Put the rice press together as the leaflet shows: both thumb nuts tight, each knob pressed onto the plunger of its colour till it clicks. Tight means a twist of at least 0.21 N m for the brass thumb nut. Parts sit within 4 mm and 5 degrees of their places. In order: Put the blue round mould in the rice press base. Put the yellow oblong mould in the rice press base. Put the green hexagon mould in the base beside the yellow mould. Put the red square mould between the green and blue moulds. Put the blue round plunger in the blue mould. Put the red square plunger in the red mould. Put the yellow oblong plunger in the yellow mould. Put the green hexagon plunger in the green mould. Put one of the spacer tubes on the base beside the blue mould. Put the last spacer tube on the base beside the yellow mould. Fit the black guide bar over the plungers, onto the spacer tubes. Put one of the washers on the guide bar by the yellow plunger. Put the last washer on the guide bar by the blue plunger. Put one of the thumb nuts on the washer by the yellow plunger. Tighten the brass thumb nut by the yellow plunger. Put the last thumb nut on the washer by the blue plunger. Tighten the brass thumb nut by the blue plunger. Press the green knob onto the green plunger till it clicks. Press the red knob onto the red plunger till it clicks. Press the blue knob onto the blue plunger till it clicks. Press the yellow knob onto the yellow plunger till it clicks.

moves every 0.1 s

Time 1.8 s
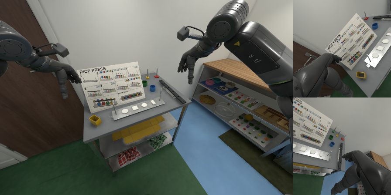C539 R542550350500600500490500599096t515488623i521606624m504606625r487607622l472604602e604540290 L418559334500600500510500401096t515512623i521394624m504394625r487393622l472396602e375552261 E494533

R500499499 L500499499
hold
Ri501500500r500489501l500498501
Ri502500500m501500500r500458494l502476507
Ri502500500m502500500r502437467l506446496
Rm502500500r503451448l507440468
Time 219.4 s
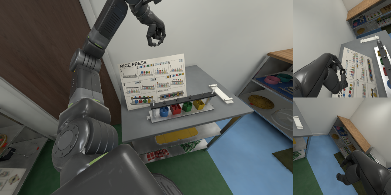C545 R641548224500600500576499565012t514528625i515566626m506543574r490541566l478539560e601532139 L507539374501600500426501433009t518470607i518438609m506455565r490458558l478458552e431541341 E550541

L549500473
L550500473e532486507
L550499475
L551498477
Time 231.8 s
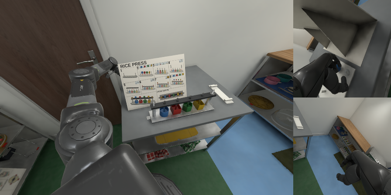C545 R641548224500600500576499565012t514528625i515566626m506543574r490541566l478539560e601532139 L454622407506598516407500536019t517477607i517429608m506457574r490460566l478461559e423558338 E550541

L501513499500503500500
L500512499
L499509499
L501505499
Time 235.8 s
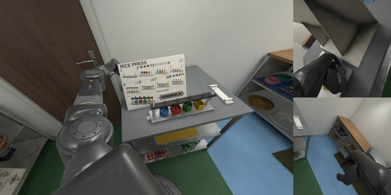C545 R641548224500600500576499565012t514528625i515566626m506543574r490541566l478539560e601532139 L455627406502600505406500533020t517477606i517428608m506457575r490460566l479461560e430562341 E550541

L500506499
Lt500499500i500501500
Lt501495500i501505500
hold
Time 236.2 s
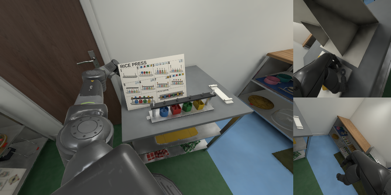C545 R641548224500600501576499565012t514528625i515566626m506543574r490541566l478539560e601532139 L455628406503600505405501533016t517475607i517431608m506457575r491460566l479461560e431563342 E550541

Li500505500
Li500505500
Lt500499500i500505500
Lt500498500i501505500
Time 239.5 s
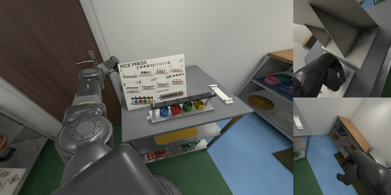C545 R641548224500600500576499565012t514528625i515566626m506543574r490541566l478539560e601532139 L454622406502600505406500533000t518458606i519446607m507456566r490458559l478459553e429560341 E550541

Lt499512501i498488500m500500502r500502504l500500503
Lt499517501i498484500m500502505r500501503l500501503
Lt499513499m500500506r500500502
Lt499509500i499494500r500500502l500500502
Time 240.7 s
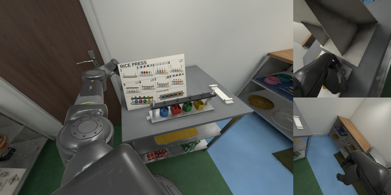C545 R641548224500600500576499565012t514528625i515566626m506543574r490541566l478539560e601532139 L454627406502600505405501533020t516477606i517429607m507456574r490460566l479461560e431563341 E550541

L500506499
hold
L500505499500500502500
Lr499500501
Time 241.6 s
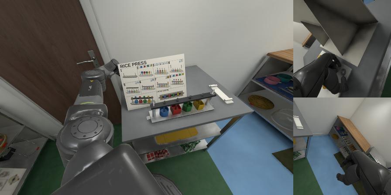C545 R641548224500600500576499565012t514528625i515566626m506543574r490541566l478539560e601532139 L454627406502600506406500533021t516478606i517428607m507456574r490460566l479461560e430563341 E550541

L499495499508505497500
L498497498510506496500
L498499499509506497500
L498502499506504498500
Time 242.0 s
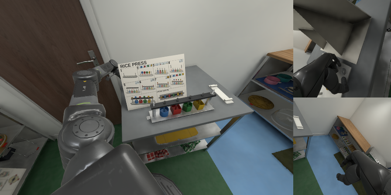C545 R641548224500600501576499565012t514528625i515566626m506543574r490541566l478539560e602532139 L454627407508598518409499541023t517479606i517427607m507456574r490460566l478461560e424561338 E550541

L500505500
L500504499
L501502499
hold
hold
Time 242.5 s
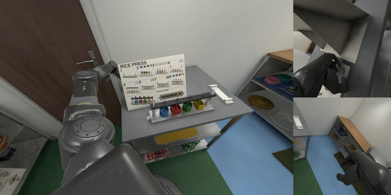C545 R641548224500600500576499565012t514528625i515566626m506543574r490541566l478539560e601532139 L453628407509598519409500541023t516479606i517428606m507456574r490460566l478461560e423561338 E550541

Lt500496500i500503501
Lt500495500i500504501
hold
L499501500t501497500i501504501
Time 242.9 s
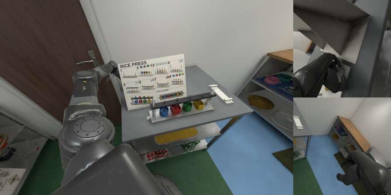C545 R641548224500600501576499565012t514528625i515566626m506543574r490541566l478539560e601532139 L454628406509598519409500541016t517475606i517431607m507456574r490460566l478461560e423561338 E550541

Li501504501
Li500504501
Lt500498500i500504501
Lt500497500i500504501
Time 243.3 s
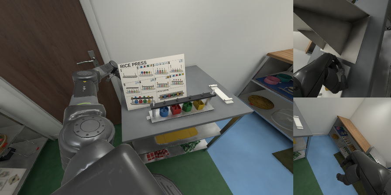C545 R641548224500600501576499565012t514528625i515566626m506543574r490541566l478539560e601532139 L454628407509598519409500541012t517473606i518436607m507456574r490460566l478461560e423561338 E550541

Lt500496500i500504501
Lt500496500i500504501
Lt500501500i500500501
Lt500498498i500502499m500500499r500500498l500500499
L499501500t501497498i501503498m500500497r500500497l501500497
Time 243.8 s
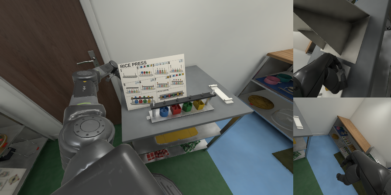C545 R641548224500600501576499565012t514528625i515566626m506543574r490541566l478539560e601532139 L454628407509598519409500541009t517471606i518438607m507456573r490460566l478461559e423561338 E550541

L499497500i501504499
L500493500m500500497r500500497l501499497
L500490500m500500497r500500497
L500489499t500497499i500503499m500500497r500500497l500500498
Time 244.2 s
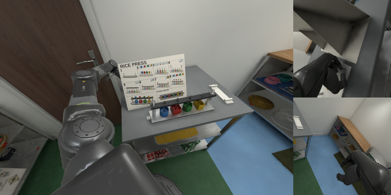C545 R641548224500600500576499565012t514528625i515566626m506543574r490541566l478539560e601532139 L453626406508598519409500541005t518468605i519441606m507456570r490460563l479461556e422560337 E550541

L501486499t500497500i500502500m500500497r500500497l500500498
L501485499t500498502i500501502m499501506r500500505l500501504
Lt500497501i500503502
Lt499496501i500504501
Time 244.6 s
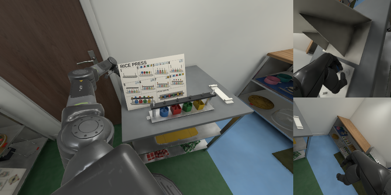C545 R641548224500600500576499565012t514528625i515566626m506543574r490541566l478539560e601532139 L453621406508598519409500541000t518465606i519443608m506457573r490460565l479461558e421559337 E550541

Li500505500
Lt500497500i501504500
L501498499t500503500i499495500
L503495500500498500500t500509500i498488500
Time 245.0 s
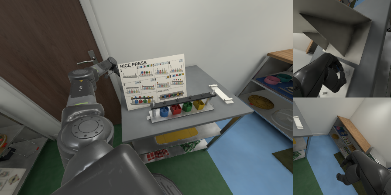C545 R641548224500600500576499565012t514528625i515566626m506543574r490541566l478539560e601532139 L453622406508598519409500541000t517462607i519446608m506457574r490460566l479461559e421559337 E550541

L505493501499495500500t500514500i498483499
L508494503498491500500t499514500i498483499
L512497504497489501500t499511501
L514498505497487501500t499507500
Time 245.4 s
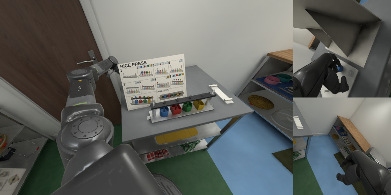C545 R641548224500600500576499565012t514528625i515566626m506543574r490541566l478539560e601532139 L456620408506598517405500530022t517479607i516426607m506457574r490460566l479461559e421558337 E550541

L515498504497487501500
L514498504497487500500t500501499
L513498504497487500500
L513498505497487501500
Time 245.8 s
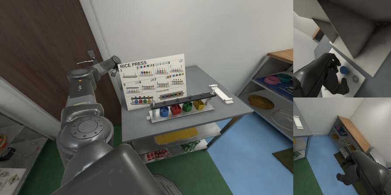C545 R641548224500600500576499565012t514528625i515566626m506543574r490541566l478539560e601532139 L462620410502599513401501512026t516482606i516425607m506457574r490460566l479461559e421558337 E550541

L512498504497488501500
L508498502
L503498501500497500500
hold
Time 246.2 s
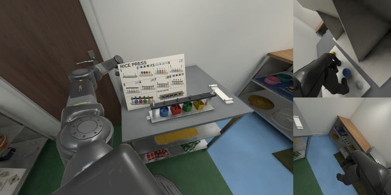C545 R641548224500600500576499565012t514528625i515566626m506543574r490541566l478539560e601532139 L465619411500599510400500500026t516482606i516425607m506457574r490460566l479461559e421558337 E550541

L500499499
hold
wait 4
L499499499
hold
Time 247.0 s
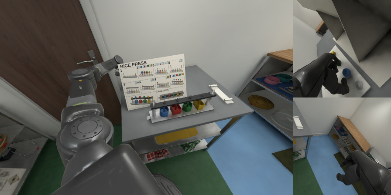C545 R641548224500600500576499565012t514528625i515566626m506543574r490541566l478539560e601532139 L465620411500599510400500500026t516482606i516425607m506457574r490460566l479461559e421558337 E550541

hold
hold
L501506499
L502512499
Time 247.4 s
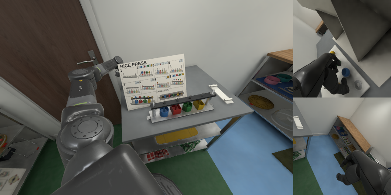C545 R641548224500600500576499565012t514528625i515566626m506543574r490541566l478539560e601532139 L465621411500599510400500500026t516482606i516425607m506457574r490460566l479461559e421558337 E550541

L502515499
L501512499
L500507499
hold
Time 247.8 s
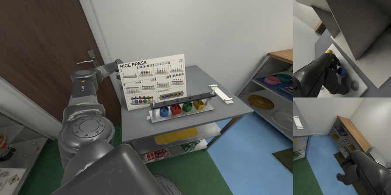C545 R641548224500600500576499565012t514528625i515566626m506543574r490541566l478539560e601532139 L465626411500599510400500500026t516482606i516425607m506457574r490460566l479461559e423560337 E550541

hold
Lt500498500i500503500
Lt501492500i501508500
Li501503500
Lt500498499i500502499m500500499r500500499
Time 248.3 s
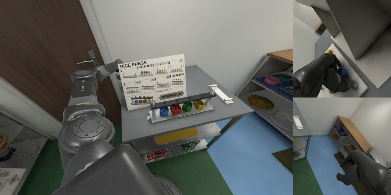C545 R641548224500600500576499565012t514528625i515566626m506543574r490541566l478539560e601532139 L465626411500599510400500500017t517476606i517430607m506457574r490460566l479461559e422560338 E550541

Lt499504500i500502500m500499500r500499500
Lt500499500i500504500r500500501
Li500504501r500500501
Lt501496500i501504500
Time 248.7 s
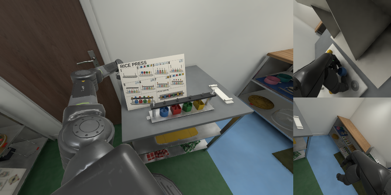C545 R641548224500600500576499565012t514528625i515566626m506543574r490541566l478539560e601532139 L465626411500599510400500500016t517475606i517432608m506456574r490460566l479461559e422560338 E550541

Lt500499500i500500501
Li500502499r500500499
Lt500497499i500504498m501500497r500500497l501499498
Lt501495498i501506497
Lm500500497r500500497l501500497
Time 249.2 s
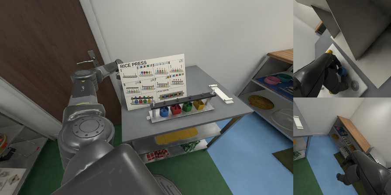C545 R641548224500600500576499565012t514528625i515566626m506543574r490541566l478539560e601532139 L465626411500599510400500500014t517474606i517434607m507456572r490460564l479461558e422560338 E550541

L501495499t500494498i501506498m500500497r500500497l500500498
L501490499m500500497r500500497l500500498
L500484499m500500497r500500497l500499498
L500483499i501507498m500500497r500500497l501499498
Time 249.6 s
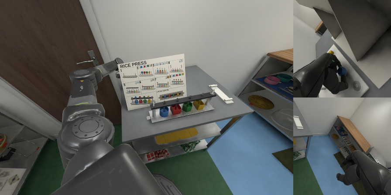C545 R641548224500600500576499565012t514528625i515566626m506543574r490541566l478539560e601532139 L466623411500599510400500500013t517473606i517434607m506456568r490460561l479460555e422559337 E550541

L500488499
Lm500500497r500499497l500499498
hold
hold
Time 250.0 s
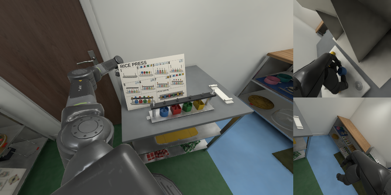C545 R641548224500600500576499565012t514528625i515566626m506543574r490541566l478539560e601532139 L465620411500599510400500500013t517473606i517434608m506456565r490459557l479459552e421558337 E550541

L494498506500493499500m500499498r500499499l500499499
L487498513500487499500
L482498517500483500500
L482498517501482500500r499499499
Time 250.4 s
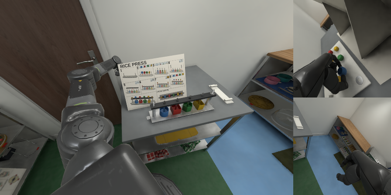C545 R641548224500600500576499565012t514528625i515566626m506543574r490541566l478539560e601532139 L461620415499599510401501485014t517473606i517434608m506455563r490458557l478458551e421558337 E550541

L482497517501482499500
L482497518501481499500
L482498518500481500500
L482499517500482500500
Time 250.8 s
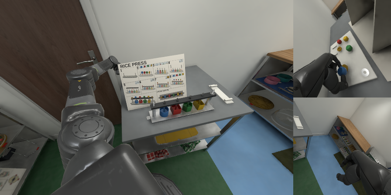C545 R641548224500600500576499565012t514528625i515566626m506543574r490541566l478539560e601532139 L453619423497599510409502458014t517473606i517434608m506455563r490458556l478458551e420558336 E550541

L484500516501484500500
L486503513501486500500
L492509507501491500500
L497514502
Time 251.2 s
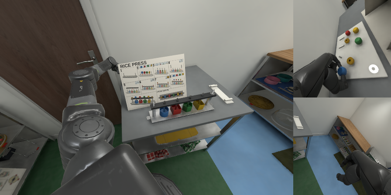C545 R641548224500600500576499565012t514528625i515566626m506543574r490541566l478539560e601532139 L447621429496599510419502442014t517473606i517434608m506455563r490458556l478458551e422559337 E550541

L500513500
L501509500t500497499i501505498
L501504499t500499500i500502500
Lt500501500i500499500
